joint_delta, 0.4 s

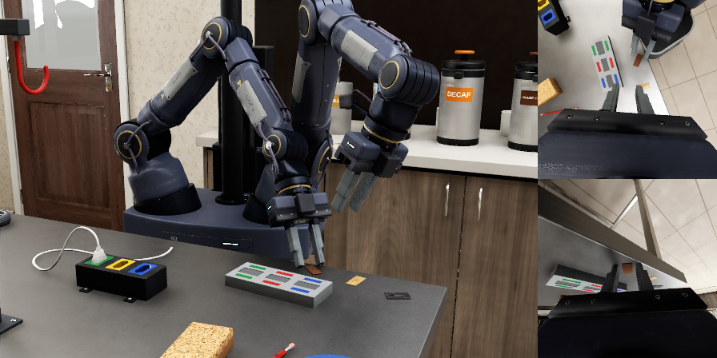R joints -81 65 -29 89 2 18 29, 382 278 16, 46 32 -83, -57 83 0, 29. L joints -12 30 -51 76 22 91 14, 452 352 149, -9 -39 -92, -78 60 -18, 29. Torso joints 458. Camera 1423 460 434, -94 -23 -24, -24 97 1

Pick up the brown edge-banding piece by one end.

R503498503503501496499496
